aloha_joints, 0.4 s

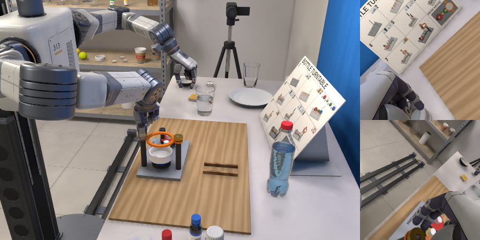R joints 104 45 -116 121 119 -43 -47, 382 -72 145, 0 0 -100, -25 97 0, 35, tips 15 22 124, 24 71 125, 6 72 126, -10 41 66, -21 39 59. L joints 58 81 -63 129 57 -61 46, 470 308 152, 0 0 -100, -99 14 0, 14, tips 15 -26 124, 15 -68 126, 6 -43 74, -9 -40 66, -21 -39 59. Torso joints 645. Camera 632 -1004 689, -13 88 -46, 99 14 0
[1.010, 1.414, -1.107, 2.251, 1.002, -1.063, 0.798, 0.15, 0.015, -0.026, 0.124, 0.015, -0.068, 0.126, 0.006, -0.043, 0.074, -0.009, -0.040, 0.066, -0.021, -0.039, 0.059, 1.823, 0.787, -2.018, 2.111, 2.069, -0.745, -0.815, 0.36, 0.015, 0.022, 0.124, 0.024, 0.071, 0.125, 0.006, 0.072, 0.126, -0.010, 0.041, 0.066, -0.021, 0.039, 0.059, 0.645]

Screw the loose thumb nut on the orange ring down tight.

[1.012, 1.413, -1.106, 2.252, 1.003, -1.066, 0.799, 0.15, 0.015, -0.027, 0.124, 0.015, -0.067, 0.125, 0.006, -0.043, 0.073, -0.010, -0.040, 0.066, -0.021, -0.039, 0.059, 1.672, 0.559, -1.830, 1.830, 2.261, -1.344, -1.632, 0.36, 0.014, 0.022, 0.124, 0.024, 0.071, 0.125, 0.006, 0.072, 0.125, -0.010, 0.040, 0.065, -0.021, 0.039, 0.059, 0.644]
